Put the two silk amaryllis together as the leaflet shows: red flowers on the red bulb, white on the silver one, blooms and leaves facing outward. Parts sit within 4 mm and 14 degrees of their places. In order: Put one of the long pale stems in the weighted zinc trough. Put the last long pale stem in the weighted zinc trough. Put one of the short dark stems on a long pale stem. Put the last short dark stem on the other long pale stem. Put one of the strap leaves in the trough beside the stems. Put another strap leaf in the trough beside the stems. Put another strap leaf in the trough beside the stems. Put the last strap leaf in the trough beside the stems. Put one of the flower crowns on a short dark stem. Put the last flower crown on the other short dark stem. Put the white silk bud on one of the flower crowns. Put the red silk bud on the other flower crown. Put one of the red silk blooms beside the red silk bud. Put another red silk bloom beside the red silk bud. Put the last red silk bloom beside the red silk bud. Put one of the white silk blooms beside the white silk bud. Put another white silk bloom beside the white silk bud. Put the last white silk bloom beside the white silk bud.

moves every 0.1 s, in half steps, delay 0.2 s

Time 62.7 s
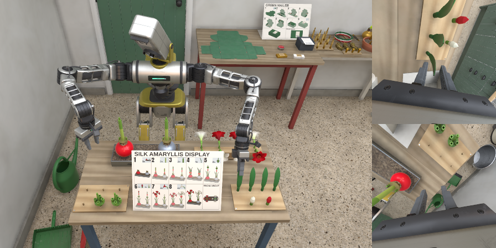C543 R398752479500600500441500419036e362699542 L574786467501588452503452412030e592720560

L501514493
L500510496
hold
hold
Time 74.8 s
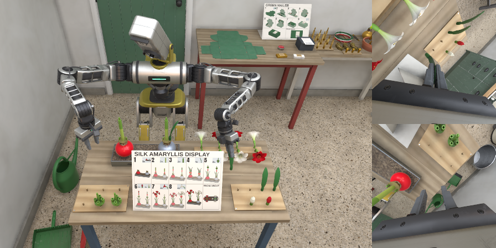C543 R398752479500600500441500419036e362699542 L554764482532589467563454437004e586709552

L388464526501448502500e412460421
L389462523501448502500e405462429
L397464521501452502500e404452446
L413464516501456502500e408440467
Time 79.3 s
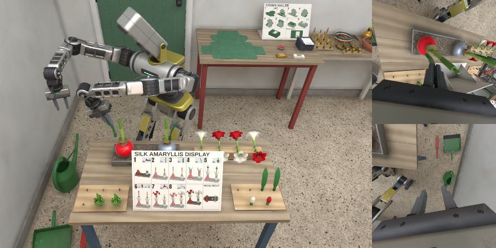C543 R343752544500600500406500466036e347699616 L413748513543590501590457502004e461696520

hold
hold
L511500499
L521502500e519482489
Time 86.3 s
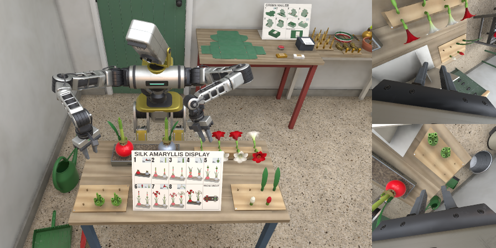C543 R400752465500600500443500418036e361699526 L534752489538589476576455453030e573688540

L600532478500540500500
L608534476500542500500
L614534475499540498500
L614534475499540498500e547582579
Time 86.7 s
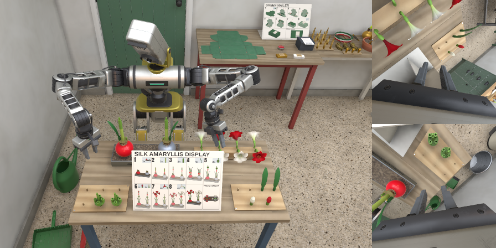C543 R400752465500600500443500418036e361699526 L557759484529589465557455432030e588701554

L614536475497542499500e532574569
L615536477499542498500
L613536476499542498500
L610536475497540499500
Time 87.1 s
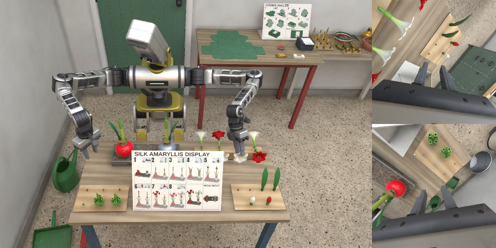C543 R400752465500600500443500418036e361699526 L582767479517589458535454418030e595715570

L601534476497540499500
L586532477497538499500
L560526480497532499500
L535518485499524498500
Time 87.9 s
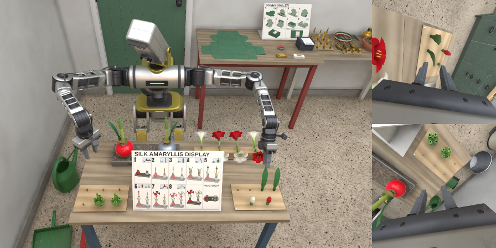C543 R400752465500600500443500418036e361699526 L605776473501588453503453412030e596718570

L499502498
L499510494
L499522489
L499534482
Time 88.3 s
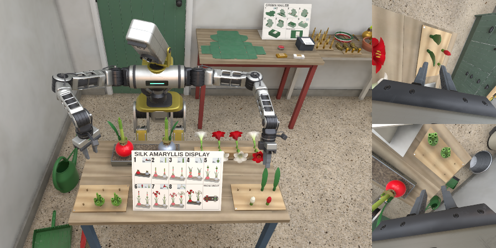C543 R400752465500600500443500418036e361699526 L605777472502588452503452412030e596718570

L499542478501500502500
L499540478
L499534482
L501526486
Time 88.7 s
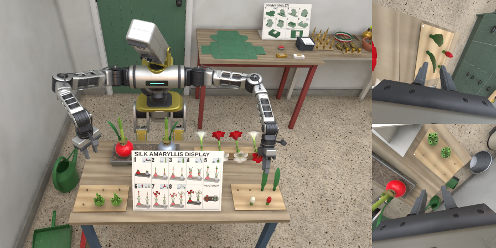C543 R400752465500600500443500418036e361699526 L605785468501588453503453412030e594718564

L501520490
L501514493
L500510496
hold
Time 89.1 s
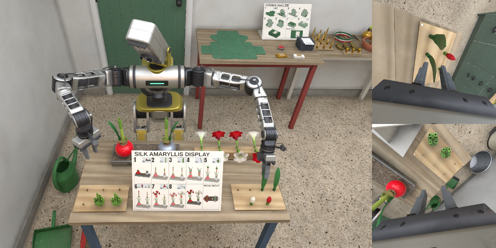C543 R400752465500600500443500418036e361699526 L605790466501588453503453412030e593719560

hold
L499500498500500500470
hold
L500500500
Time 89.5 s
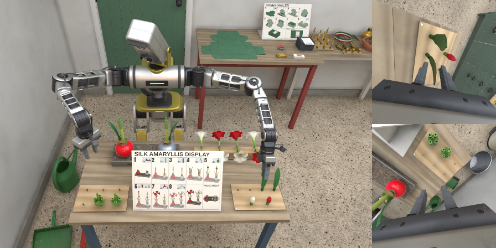C543 R400752465500600500443500418036e361699526 L605790466501588453503453412015e593719559

hold
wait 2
L501486502
L499470503
L497458506502494499500
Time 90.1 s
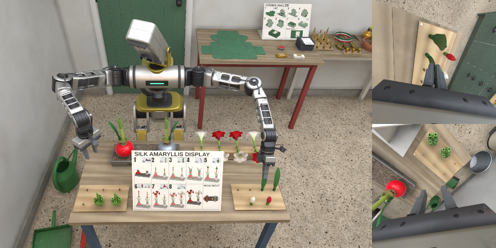C543 R400752465500600500443500418036e361699526 L605788466501588453503453412004e593719560

L487456514500488500500
L461456529500478500500
L435460543500468500500
L410464548500464500500
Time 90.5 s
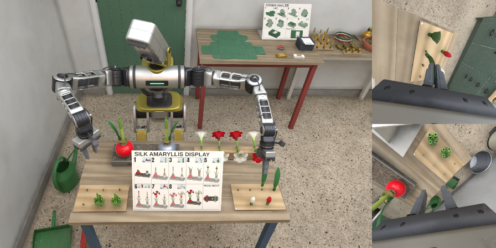C543 R400752465500600500443500418036e361699526 L601780469505588454511453412004e595718565

L393466546503464501500
L383470540503464501500
L379472533501466502500
L378474527501466502500e484468443
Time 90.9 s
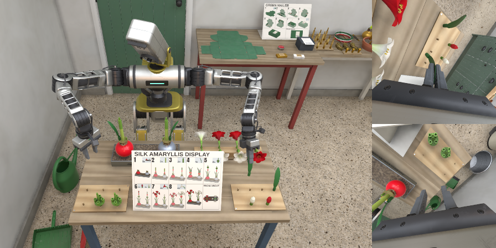C543 R400752465500600500443500418036e361699526 L580773479517588457534453418004e596717570

L376474523503466501500e470452418
L376474519503466501500
L375476517503466501500
L375476517503466501500
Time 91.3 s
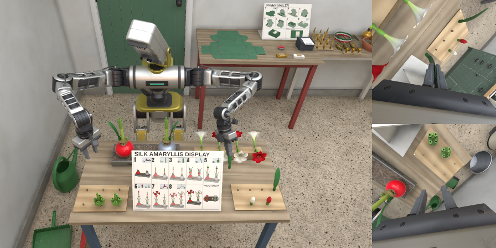C543 R400752465500600500443500418036e361699526 L551766484528589463555454431004e590709554

L375476517501466502500e415452396
L375474517501466502500e404454405
L376472519501466502500e395460414
L377474525501466502500e388466427
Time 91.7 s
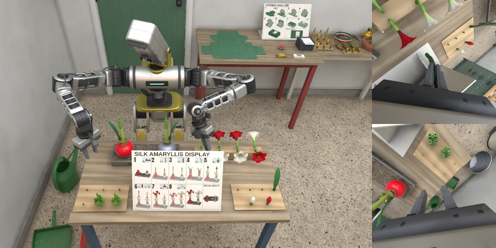C543 R400752465500600500443500418036e361699526 L524760487536589472571454446004e573699532

L377474530501466502500
L380472535501464502500
L382470543501464502500e380458473
L386470554499464503500e382452490
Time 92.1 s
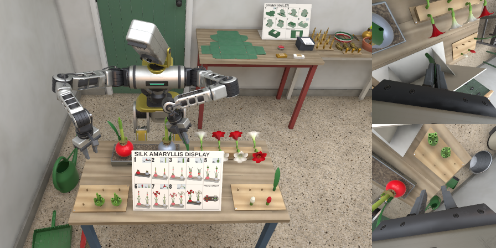C543 R400752465500600500443500418036e361699526 L498755494541589483583455466004e548693518

L392470565498462501500e388452505
L406476570501462502500e400458514
L423480571501464502500e422470516
L450488558499470503500e451486511
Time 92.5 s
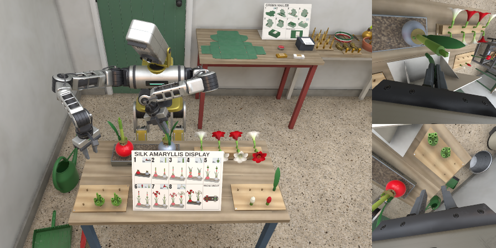C543 R400752465500600500443500418036e361699526 L478749506544589493589455487004e524683519

L471496539498476501500
L487500518501486502500
hold
hold
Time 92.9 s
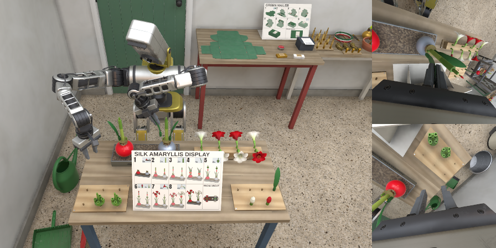C543 R400752465500600500443500418036e361699526 L470748515544590501590456503004e516681520

hold
hold
L512500500
L522502502
L522510502
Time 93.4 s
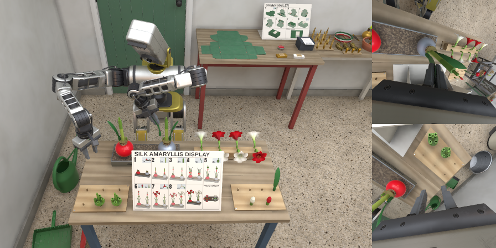C543 R400752465500600500443500418036e361699526 L471748515544590501590456503004e517681520

L514518501
L507522501
L503522501
L500522500
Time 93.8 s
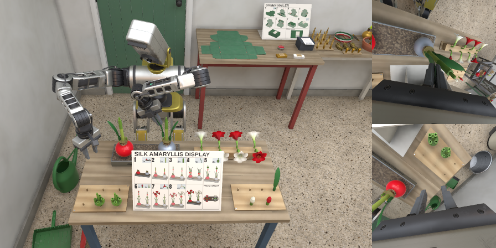C543 R400752465500600500443500418036e361699526 L475750515543590501590457503004e520682519

L499522498
L500520500
L500516500
hold
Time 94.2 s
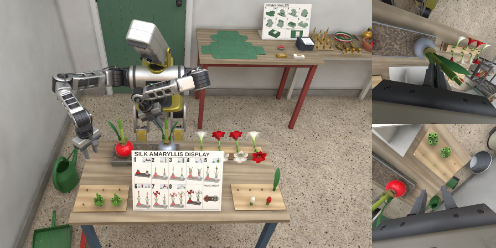C543 R400752465500600500443500418036e361699526 L475755515544590501590456503004e519684518

hold
L500504500
hold
L500500500
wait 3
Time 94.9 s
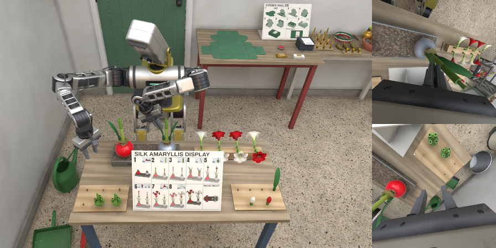C543 R400752465500600500443500418036e361699526 L475756515544590501590456503004e519684518

L500500500500500500516
hold
hold
hold
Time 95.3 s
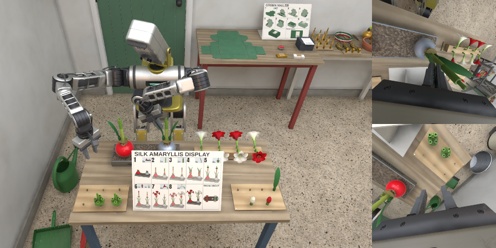C543 R400752465500600500443500418036e361699526 L475756515544590501590456503020e519684518

hold
L493490499
L487476501
L479458500
L473446501
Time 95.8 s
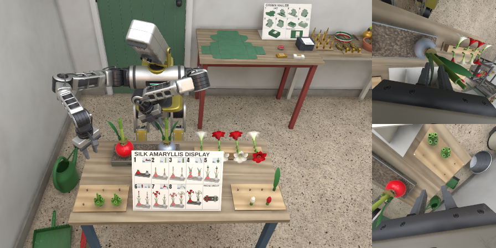C543 R400752465500600500443500418036e361699526 L473754515544590501590456503020e518684518

L471436498e477472520
L475430496e475458532
L493430488499496503500e497458531
L517436477499488507510e527472519
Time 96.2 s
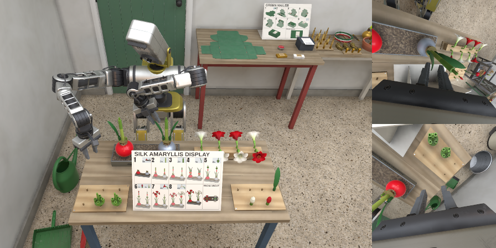C543 R400752465500600500443500418036e361699526 L468741515544590501590456503020e514678523

L553454464498478513500e568486508
L583472456498470517500e603496504
L604490453496464521500e624506509
L612504454496464521500e631516517
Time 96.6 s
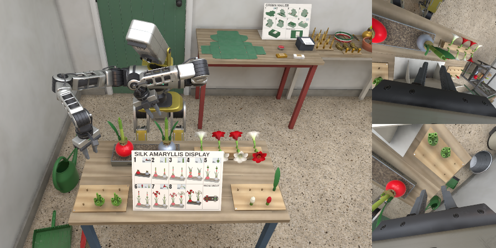C543 R400752465500600500443500418036e361699526 L477730508535593505592464517030e527674526

L614516457493464520500e626524524
L616522461493464520500e621532533
L617526464492466518500e615538541
L617530467491466517500e604544547
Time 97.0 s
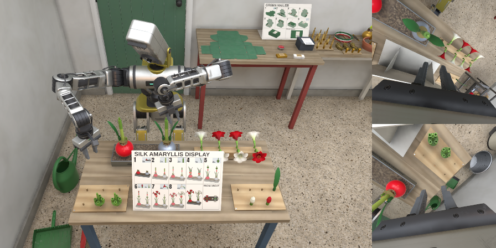C543 R400752465500600500443500418036e361699526 L502733499518598508588480543030e554678531

L615534468488466516500e595546552
L616536470488466516500e587550557
L617536471487468514500
L618538473484468513500
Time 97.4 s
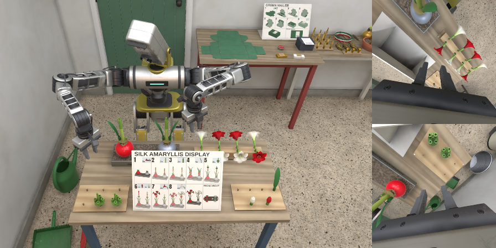C543 R400752465500600500443500418036e361699526 L527740492504600503576495564030e575688542

L618540473484466513500
L619542475484466513500
L617540476484466511500e539548558
L618540478483466510500e531542556
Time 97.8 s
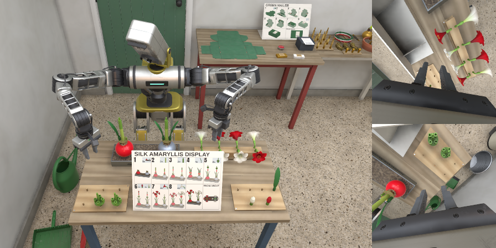C543 R400752465500600500443500418036e361699526 L549747488495600494561508579030e588701555

L619540479482466508500
L621544478483468507500
L621544478482468505500
L621542478480466504500
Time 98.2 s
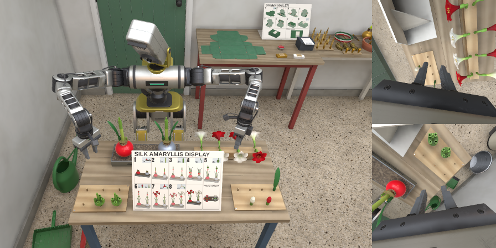C543 R400752465500600500443500418036e361699526 L574756483490597479538523590030e594711566

L621542478480466504500
L621544478479468503500
L611544477480468502500
L599542477482470501500
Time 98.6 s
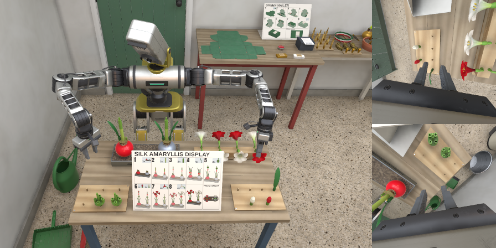C543 R400752465500600500443500418036e361699526 L603767478494592462512538592030e596717571

L572536478487480498500
L544530480493490499500
L519518485
hold
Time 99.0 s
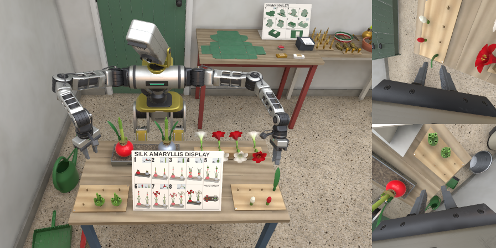C543 R400752465500600500443500418036e361699526 L619774475501589454498546589030e595718568

L499498498499500498500
hold
hold
L499512494
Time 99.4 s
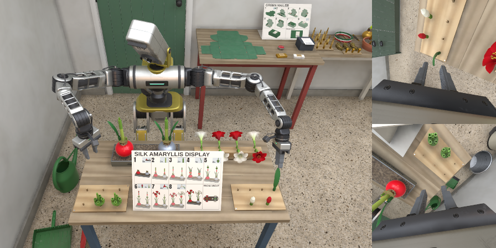C543 R400752465500600500443500418036e361699526 L621776474501588453498547588030e595718567

L499524487
L500536479
L499542478
L500540479
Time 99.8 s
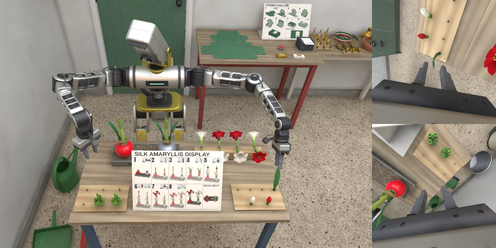C543 R400752465500600500443500418036e361699526 L621780471501588453498547588030e594718563

L501532481
L500526484
L500520488
L501514493
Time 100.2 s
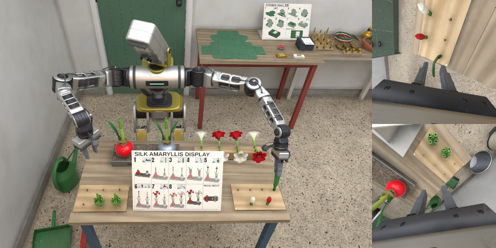C543 R400752465500600500443500418036e361699526 L621787468501588453498547588030e592720557

L500510496
hold
hold
L500500500
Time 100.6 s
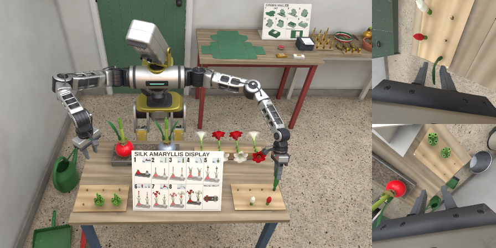C543 R400752465500600500443500418036e361699526 L621790466501588453498547588030e592721555

L500500500500500500470
hold
hold
hold
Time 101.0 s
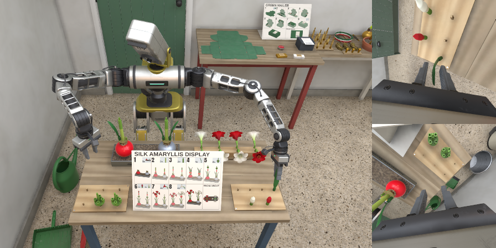C543 R400752465500600500443500418036e361699526 L621790466501588453498547588004e592721555

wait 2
L500486500
L499472503e501484506
L493462504
L481460506
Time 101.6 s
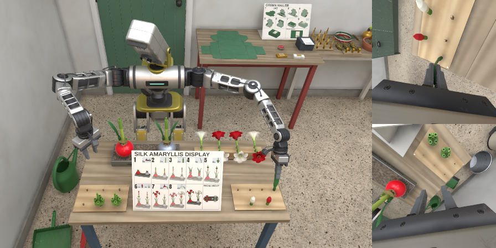C543 R400752465500600500443500418036e361699526 L621788466501588453498547588004e592720556

L452464513501502502500
L424466520500506500500
L399468524500516500500
L384468526501522502500
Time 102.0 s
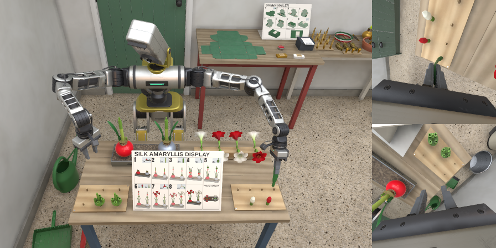C543 R400752465500600500443500418036e361699526 L611779469500588453499547588004e594717564

L376470528503526501500
L373470527503528501500
L373470527501530502500
L373470527501530502500e498492501
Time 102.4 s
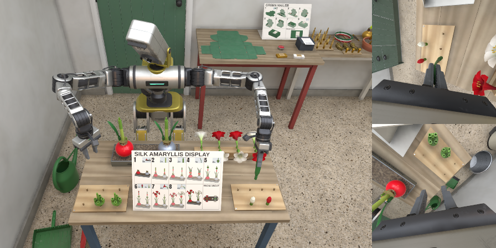C543 R400752465500600500443500418036e361699526 L589774474494588454513547588004e596718571

L373470527503530501500e498484492
L371470528503532501500e496484481
L372472530503532501500e495478478
L374472529503532501500
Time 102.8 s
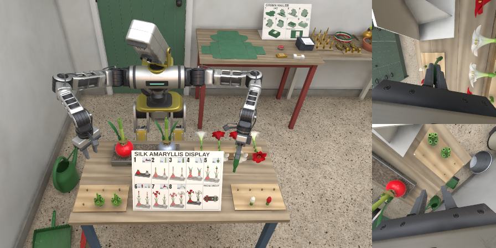C543 R400752465500600500443500418036e361699526 L559766480483589457534546582004e595716570

L374470529501532502500
L374470529503534501500
L375470531502534499500
L375472531500534500500e468458438
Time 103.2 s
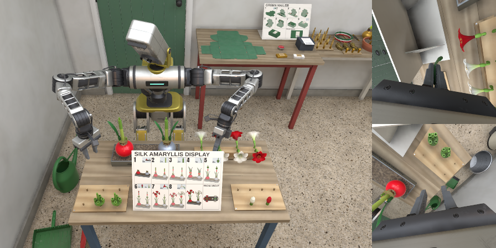C543 R400752465500600500443500418036e361699526 L535761485474589463550545574004e593710561

L375474531501536502500e460452436
L375472531501536502500
L374474533500536500500
L375476535500536500500
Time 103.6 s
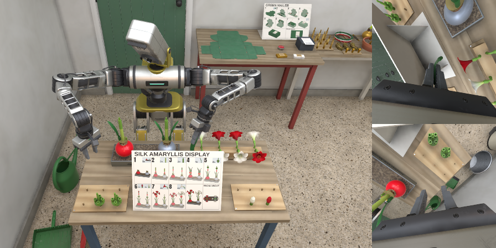C543 R400752465500600500443500418036e361699526 L505754492466590472569544557004e584700547

L377478534503536501500e425460432
L377478534503536501500e416460435
L376480537500534500500
L377484539500534500500
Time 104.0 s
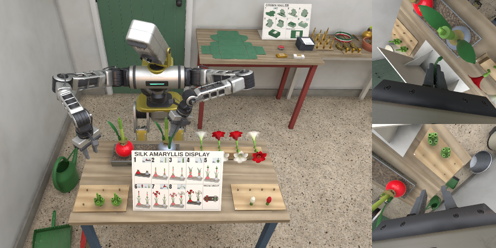C543 R400752465500600500443500418036e361699526 L479749500460590483582543537004e568691532

L377488539500536500500
L378490540500536500500e395490455
L389496539500532500500e398494465
L402500534501526502500e407500474
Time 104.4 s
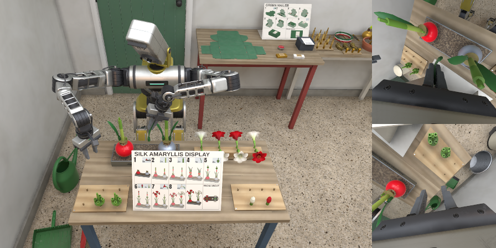C543 R400752465500600500443500418036e361699526 L456747507458591493589542518004e546688520

L427506525501516502500
L451508516498508501500
L477506508498502501500
hold
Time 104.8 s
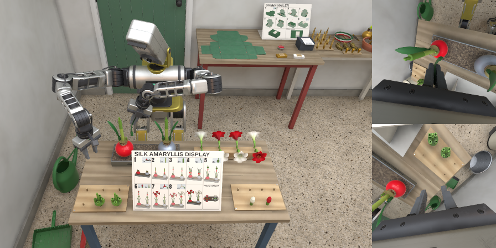C543 R400752465500600500443500418036e361699526 L437747514458591500591542503004e530688516

L502500499
hold
hold
hold
